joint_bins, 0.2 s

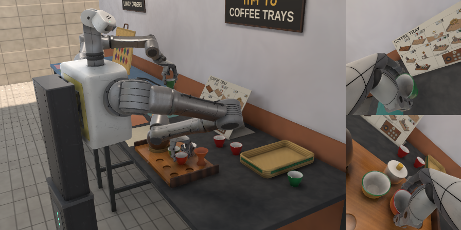R joints 70 23 -111 128 23 -100 137, 428 19 55, 2 -1 -100, 100 -9 2, 51, tips 13 14 134, 26 80 136, 7 83 135, -11 47 60. L joints 70 88 -68 98 -106 58 -134, 638 427 303, 1 0 -100, -98 -21 -1, 49, tips 13 -17 134, 25 -82 135, 6 -82 136, -11 -47 60. Torso joints 785. Base. Camera -377 -1197 828, 50 79 -36, 84 -55 -4

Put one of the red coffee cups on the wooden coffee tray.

128 128 128 128 128 128 128 129 128 126 128 128 130 128 128 130 128 128 128 128 128 128 128 128 128 128 128 85 128 128 128 128 128 128 128 128 128 128 128 128 128 128 128 128
